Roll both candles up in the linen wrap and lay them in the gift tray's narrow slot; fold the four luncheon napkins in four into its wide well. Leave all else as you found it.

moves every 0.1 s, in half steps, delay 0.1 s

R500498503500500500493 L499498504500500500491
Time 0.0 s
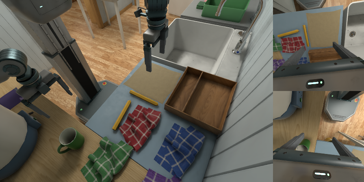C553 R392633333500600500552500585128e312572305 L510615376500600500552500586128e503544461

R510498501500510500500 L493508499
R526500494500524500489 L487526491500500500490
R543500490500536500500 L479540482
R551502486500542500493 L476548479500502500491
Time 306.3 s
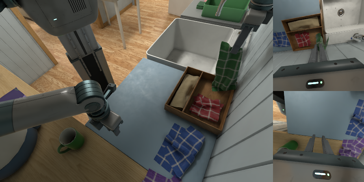C553 R460641301501600501583500445030e380553277 L592604369500600500555500583008e570539452

hold
hold
hold
hold
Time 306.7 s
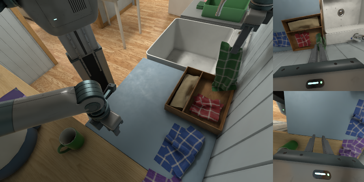C553 R460641301501600501583500445030e380553277 L592604370500600500555500583008e570539452

hold
hold
hold
hold
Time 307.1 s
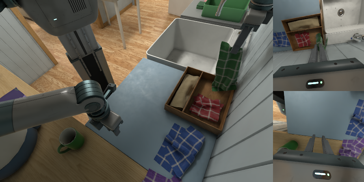C553 R460641301501600501583500445030e380553277 L592604370500600500555500583008e570539452

hold
hold
hold
hold
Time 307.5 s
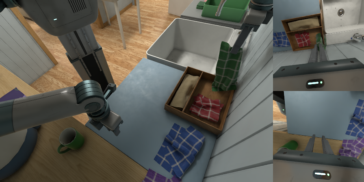C553 R460641301501600501583500445030e380553277 L592604370500600500555500583008e570539452

hold
hold
hold
hold
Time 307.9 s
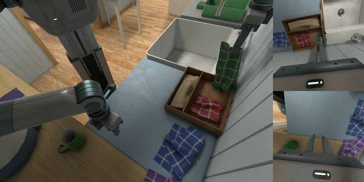C553 R460641301501600501583500445030e380553277 L592604370500600500555500583008e570539452

hold
hold
hold
hold
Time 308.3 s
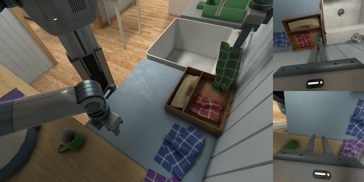C553 R460641301501600501583500445030e380553277 L592604370500600500555500583008e570539452

hold
hold
hold
hold
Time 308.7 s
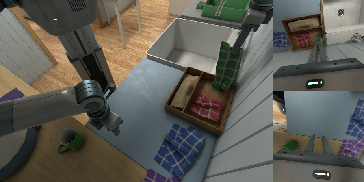C553 R460641301501600501583500445030e380553277 L592604370500600500555500583008e570539452

hold
hold
R492494493 L493460496
R486490485 L487424491e502472486
R483488480 L478396486e503462479
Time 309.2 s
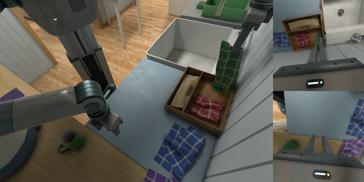C553 R459640300500600501583500445030e379552276 L591599369500600500555500583008e570537452

R481488479 L471398485e502462476
R481490479 L465418483
R483490477 L462440480
R486488480 L456464478
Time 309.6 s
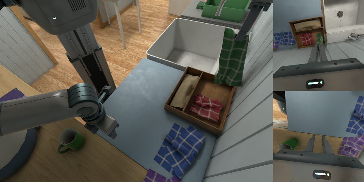C553 R456639296501600501583500445030e376551276 L586585366500600500555500583008e571532449

R486488483 L448482474
R485490484 L434492469
R485490484 L422496465
R486492485 L409498461
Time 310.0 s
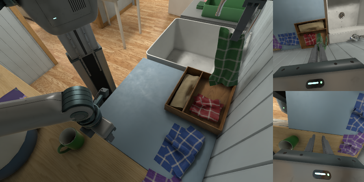C553 R455637293500600501583500445030e373549275 L577583361501600500555500583008e571532445

R489492488 L400498456
R491494489 L393498455e496500441
R492494491 L386498455e496498441
R492496493e498496499 L383498455
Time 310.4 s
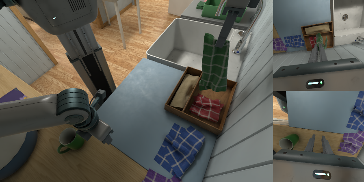C553 R453636291501600501583500445030e371548275 L560583353501600500555500583008e570532436

L379498456
R496494499 L379494456
L379498459
L382500462
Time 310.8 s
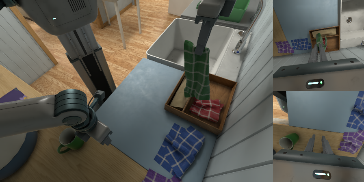C553 R453636291501600501583500445030e371548275 L540583346501600500555499583008e568532424

L386500467
L390502471
L392506475
L394512479
